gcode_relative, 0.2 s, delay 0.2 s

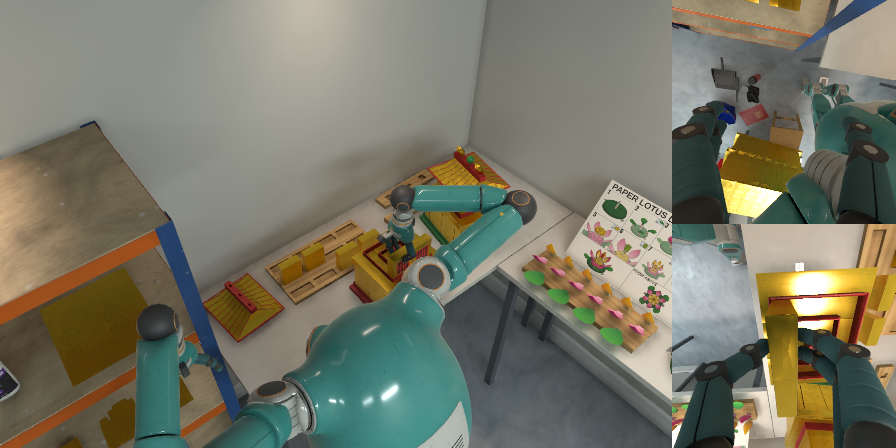R 264 -379 990, 3 -2 -100, 99 -10 3, 25, tips 0 -22 145, 12 20 146, -12 20 146. L 199 349 1200, 0 0 -100, 0 -100 0, 126, tips 0 75 145, 12 -74 147, -12 -74 147. Base. Camera -486 481 2268, 54 -45 -71, -68 -73 -5

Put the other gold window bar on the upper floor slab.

T1 G91 G1 X0.0 Y0.0 Z0.0 A0.0 B0.0 C0.0 S24.2
T1 M100 (thumb) 0.0 -8.0 2.6
T1 M100 (index) 0.0 5.9 1.4
T1 M100 (middle) 0.0 5.9 1.4
